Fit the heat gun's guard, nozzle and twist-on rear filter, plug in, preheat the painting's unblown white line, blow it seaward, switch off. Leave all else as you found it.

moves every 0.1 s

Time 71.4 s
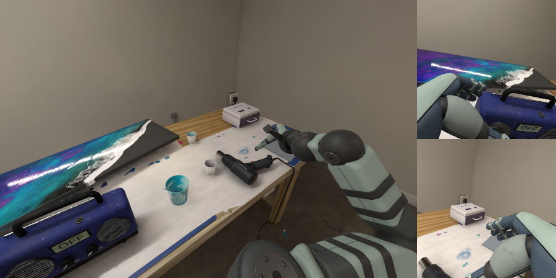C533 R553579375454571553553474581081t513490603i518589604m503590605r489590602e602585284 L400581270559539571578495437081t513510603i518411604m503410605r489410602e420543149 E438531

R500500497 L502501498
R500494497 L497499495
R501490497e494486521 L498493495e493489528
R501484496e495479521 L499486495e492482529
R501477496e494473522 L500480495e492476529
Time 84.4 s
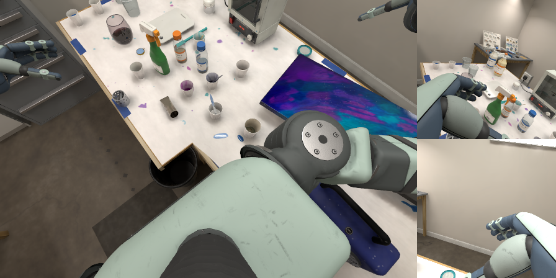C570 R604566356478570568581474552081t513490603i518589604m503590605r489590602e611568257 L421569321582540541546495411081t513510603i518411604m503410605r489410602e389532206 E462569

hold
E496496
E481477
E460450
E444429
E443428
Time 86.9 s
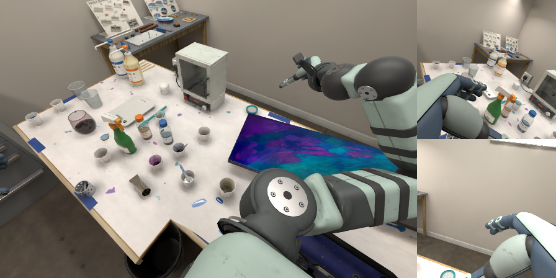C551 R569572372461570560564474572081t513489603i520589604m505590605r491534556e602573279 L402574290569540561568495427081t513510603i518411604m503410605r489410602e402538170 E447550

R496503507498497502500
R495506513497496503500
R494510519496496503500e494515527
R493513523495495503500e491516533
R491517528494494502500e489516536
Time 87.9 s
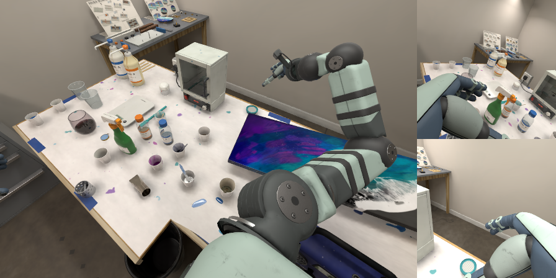C551 R561591400449578536550493586081t513489603i520589604m505590605r491534556e593582304 L402574290569540561568495427081t513510603i518411604m503410605r489410602e402538170 E447550

R483529535493492494500e473497541
R484527532493492492500e470492541
R484524529494492490500e469489538
R487519525496492488500e469484535
R490513521497493487500e468481531
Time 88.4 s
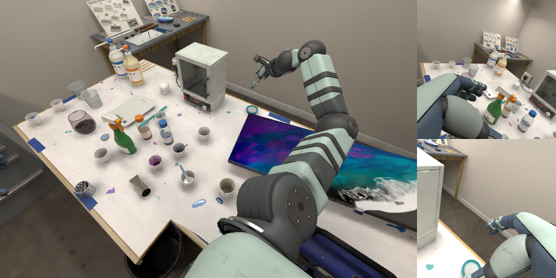C551 R556605418459589520537496593081t513489603i520589604m505590605r491534556e582580320 L402574290569540561568495427081t513510603i518411604m503410605r489410602e402538169 E447550

R493508517498494486500e469479529
R495500514499494486500e469476527
R496497510499494486500
R496491506500495487500
R497488503501495488500
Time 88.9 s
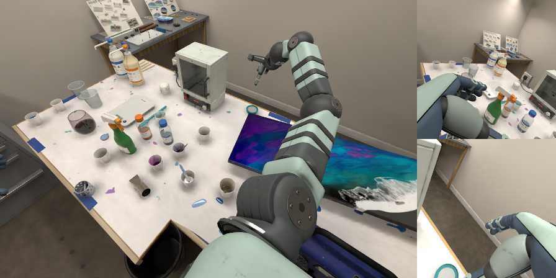C551 R562607429481597515531492595081t513489603i520589604m505590605r491534556e572573328 L402574290569540561568495427081t513510603i518411604m503410605r489410602e402538169 E447550

R496486500501495489500
R493486498501495490500
R489487496502495492500
R483488494502495494500
R479490493
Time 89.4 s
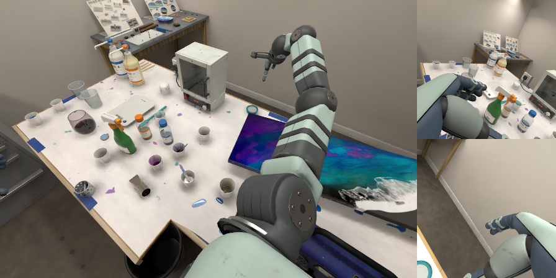C551 R570604431495599514532488594081t513489603i520589604m505590605r491534556e569570330 L402574290569540561568495427081t513510603i518411604m503410605r489410602e402538169 E447550

hold
hold
R467489495504490500500
R468492495e482493510 L499503498e501494525
R472500493e482499510 L499510497e501500525
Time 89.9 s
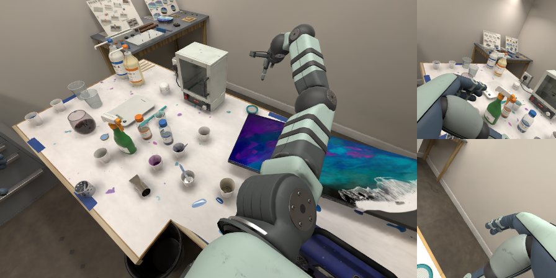C551 R567603432494599515530487595081t513489603i520589604m505590605r491534556e569569331 L402574290569540561568495426081t513510603i518411604m503410605r489410602e402538169 E447550

R477510492e482506510 L498518497e501507525
R477516492e483511510 L498525498e501512525
R478520493e483514509 L499528498e500515526
R480520492e483513509 L499526498e501514525
R482520491e483513510 L499523497e502513524
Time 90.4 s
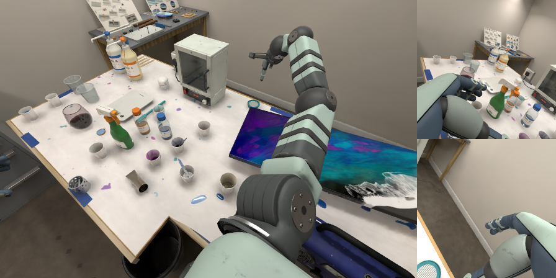C551 R566604433493599516528487595081t513489603i520589604m505590605r491534556e569570331 L402575290569540561568495427081t513510603i518411604m503410605r489410602e402538170 E447550

R484516491501496499500e482512510 L498522497e502513524
R486520490e482512510 L499524497e501514524
R482519492e482512510 L499523498e501513524
R481516493e482512510 L499522498e502512523
R481512492e481510511 L498517498e503510522
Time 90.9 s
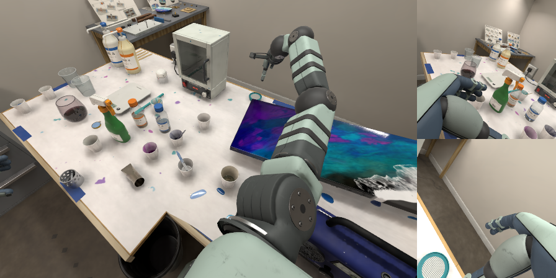C551 R568604433494599516529487595081t513489603i520589604m505590605r491534556e569570331 L402575290569540561568495427081t513510603i518411604m503410605r489410602e402538170 E447550

R481504492e481503510 L498509497e503503522
hold
hold
R482495492
hold
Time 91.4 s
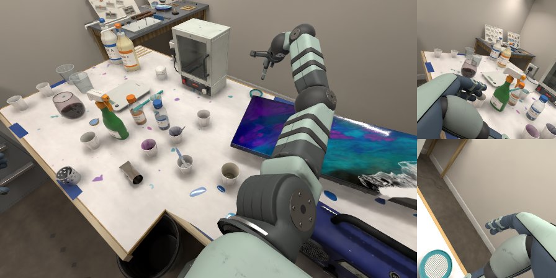C551 R568603433494599516529487595081t513489603i520589604m505590605r491534556e569569331 L402574290569540561568495427081t513510603i518411604m503410605r489410602e402538170 E447550

R481496493t500501500i500498501m500499500
R477510495500495499500t500502501i500497501 L499501498
R473531498499495499500t500507502i500495502m500496501r500500499
R474546498498495499500t500501500i500499500m500498500r500501500
R477550496498496499500i500501500m500499500r501500500
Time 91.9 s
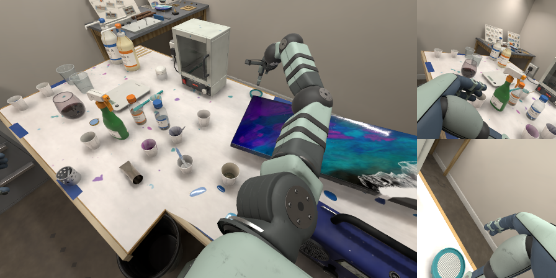C551 R564614435494599514527489595080t513494604i520585606m505587606r491534555e567570332 L402574290569540561568495427081t513510603i518411604m503410605r489410602e402538170 E447550

R482548493r500500501
R486544490
R489537487500498500500
R489528487
R490518488r500500499
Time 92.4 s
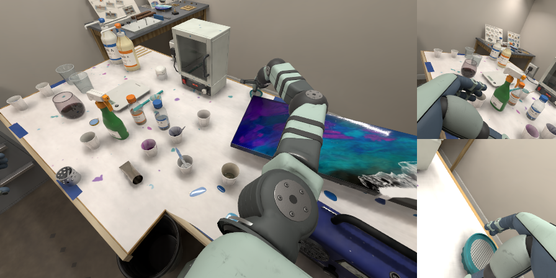C551 R562634435493599513526489596081t513492604i520586605m505587605r491534556e567574333 L402574290569540561568495427081t513510603i518411604m503410605r489410602e402538170 E447550

R489508489
hold
hold
R503499488500501498500
R508499489
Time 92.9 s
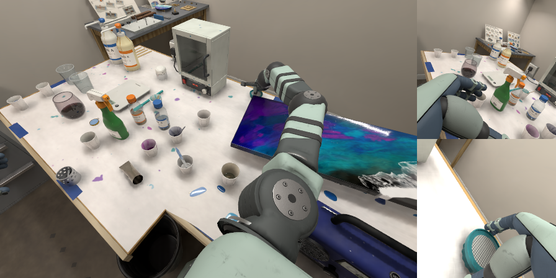C551 R566636435494599513528489595081t513492604i520586605m505587605r491534555e567574333 L402574290569540561568495427081t513510603i518411604m503410605r489410602e402538170 E447550

R502499489
hold
hold
hold
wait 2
R492500487
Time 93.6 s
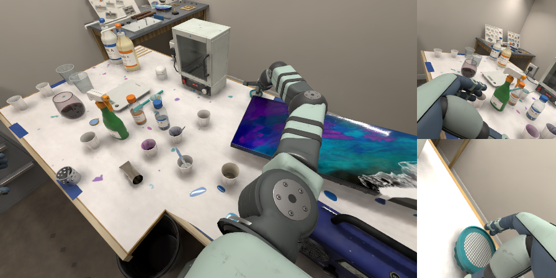C551 R567636436494599513528489595081t513492604i520586605m505587605r491534555e567574333 L402574290569540561568495427081t513510603i518411604m503410605r489410602e402538170 E447550

R493499486
R493499486
hold
hold
R488501489
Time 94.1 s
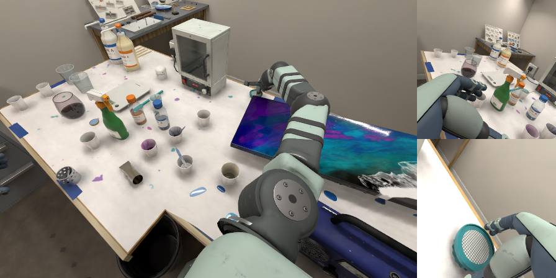C551 R567635435494599513528489595081t513492604i520586605m505587605r491534555e568574332 L402574290569540561568495427081t513510603i518411604m503410605r489410602e402538170 E447550

R487502489
R486502489
R487502489
R488501489
hold
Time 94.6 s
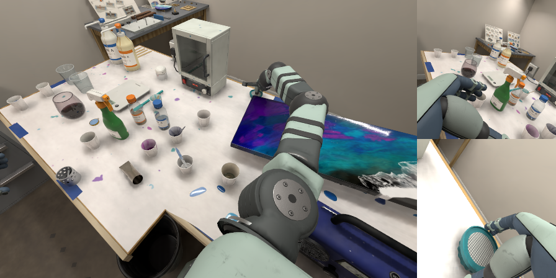C551 R566636435494599513528489595081t513492604i520586605m505587605r491534555e567574332 L402574290569540561568495427081t513510603i518411604m503410605r489410602e402538170 E447550

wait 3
Rt500507501i500498500m500497500
Rt500509501i500496500m500496500
Ri500497500m500495500
Rt500506500i500500499m500495500
Rt500505500i501503498m500495500
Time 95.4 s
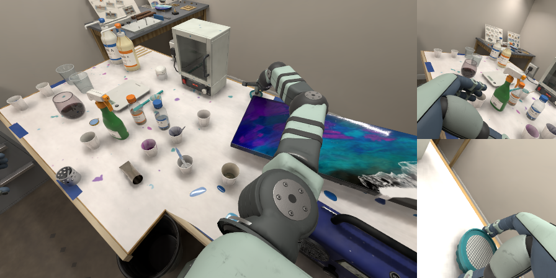C551 R566636435494599513528489595068t513501605i519579607m505582605r491534555e567574332 L402574290569540561568495427081t513510603i518411604m503410605r489410602e402538170 E447550

Rt500505500i501503498m500495500
Rt500501500i501508498m500495500
Rm500495500
Rt500506500i500504499m500498500
Rt500516500i499496501m500496500r500500498
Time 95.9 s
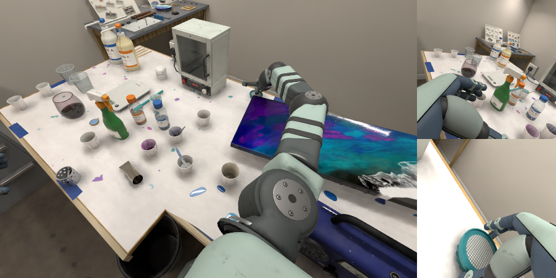C551 R566636435494599513528489595067t513502604i520586605m505577605r491534555e567574332 L402574290569540561568495427081t513510603i518411604m503410605r489410602e402538170 E447550

Rt501524498i499491502m500492499
Rt501522498i499491502m500488499r500500497
Rt500519497i500491501m500483498
Ri500491501m500482498r500500498
Rr500500498
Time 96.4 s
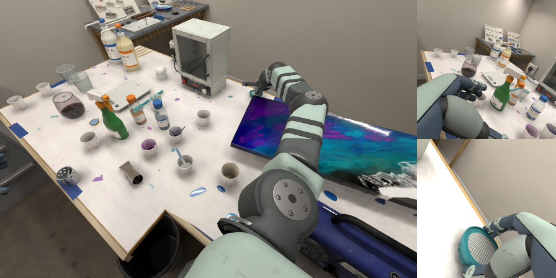C551 R566636435494599513528489595057t513510604i520580607m505578605r491534552e567574332 L402574290569540561568495427081t513510603i518411604m503410605r489410602e402538170 E447550

Rt500519497m500484498r500500498
hold
Ri499494501r500501498
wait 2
R490477489r500501498
R490454489500499498500
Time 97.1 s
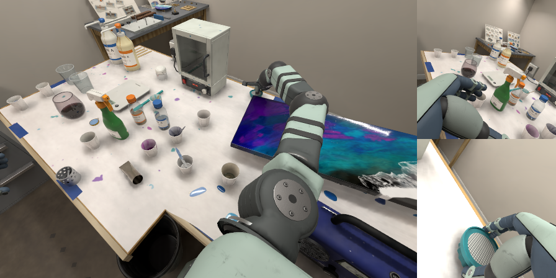C551 R566633435494599513528489595057t513509604i520580607m505578606r491535548e568573332 L402574290569540561568495427081t513510603i518411604m503410605r489410602e402538170 E447550

R488442487
R484443485
R478443482
R473448481500496498500
R475467484
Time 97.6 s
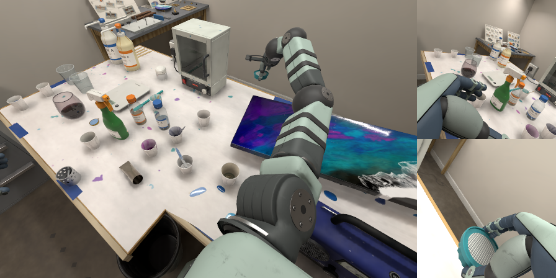C551 R564605432494599513530489595057t513510604i520580607m505578606r491536547e567568332 L402574290569540561568495427081t513510603i518411604m503410605r489410602e402538170 E447550

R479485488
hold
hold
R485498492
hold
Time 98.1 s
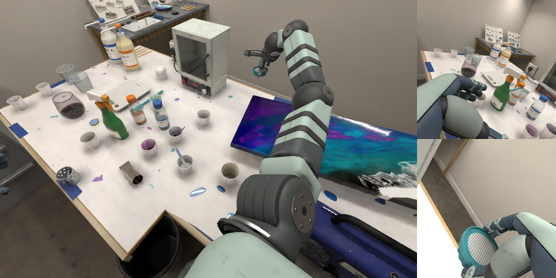C551 R563602431495599513529489595057t513510604i520580607m505578606r491536547e567567332 L402574290569540561568495427081t513510603i518411604m503410605r489410602e402538170 E447550

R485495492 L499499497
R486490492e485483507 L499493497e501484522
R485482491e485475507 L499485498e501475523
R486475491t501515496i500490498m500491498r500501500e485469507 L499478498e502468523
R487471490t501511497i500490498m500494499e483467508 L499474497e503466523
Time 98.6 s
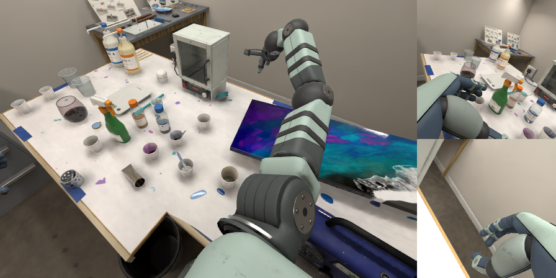C551 R562601432495599513529489595022t513531601i519569607m505561603r491536547e567568332 L402573290569540561568495427081t513510603i518411604m503410605r489410602e402539170 E447550

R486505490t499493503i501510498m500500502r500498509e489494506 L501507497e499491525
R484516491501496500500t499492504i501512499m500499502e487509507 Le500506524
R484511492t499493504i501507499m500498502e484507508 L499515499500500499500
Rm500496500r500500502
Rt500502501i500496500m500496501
